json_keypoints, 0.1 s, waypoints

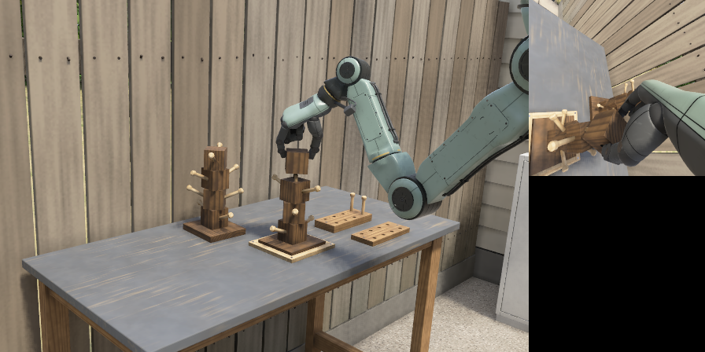R 667 124 268, 28 -18 -94, 57 82 1, 34, tips 19 19 149, 19 90 150, 8 54 76, -13 51 68. Camera -493 1048 569, 79 -56 -24, -57 -82 4
{"arm": {"points": [632.8, 146.5, 380.9, 651.2, 102.3, 267.6, 681.9, 146.5, 268.1], "thumb": [19.2, 19.2, 148.6], "index": [19.4, 90.3, 149.7], "middle": [7.9, 53.8, 76.0], "ring": [-13.3, 50.9, 67.5]}}

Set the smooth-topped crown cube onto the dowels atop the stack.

{"arm": {"points": [632.9, 146.7, 379.0, 655.4, 108.3, 265.9, 677.3, 140.1, 266.1], "thumb": [20.5, 38.6, 145.5], "index": [21.9, 70.7, 145.8], "middle": [7.9, 52.8, 77.3], "ring": [-13.2, 50.1, 68.8]}}
